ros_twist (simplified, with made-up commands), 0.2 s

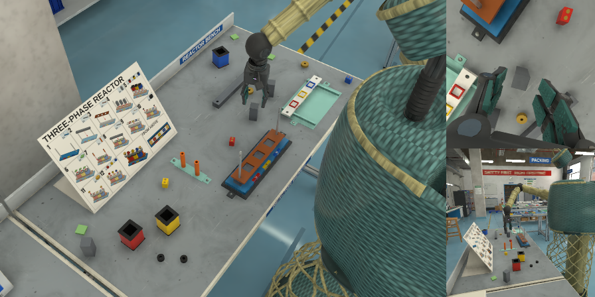R 621 -187 103, 0 0 -100, 86 51 0, 56. Base. Camera -125 742 1253, 44 -46 -77, -71 -70 0

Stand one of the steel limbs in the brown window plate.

twist: {linear: {x: 0.000, y: 0.003, z: -0.062}, angular: {x: 0.01, y: 0.00, z: 0.05}}
gripper: {position: 0.056}
cmd_vel: {linear: {x: 0.000, y: 0.000}, angular: {z: 0.00}}
